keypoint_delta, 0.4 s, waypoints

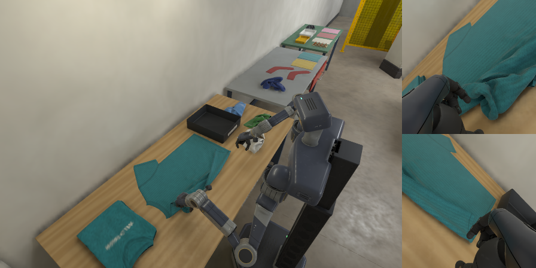R 273 1035 1091, 0 100 0, -91 0 41, 26, tips 15 19 124, 15 75 126, 7 44 74, -10 40 66, -21 39 59. L -85 1105 694, 0 100 0, 71 0 -71, 32, tips 15 -14 125, 15 -79 125, 6 -44 75, -10 -40 66, -21 -39 59. Base. Camera 1987, 0 64 77, 100 0 0

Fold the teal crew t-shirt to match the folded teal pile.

R500500500t501500500m500500500l500500500 L498503501498499504505499496t500496500i501505500m500500499r500499500l500500500 B500500500
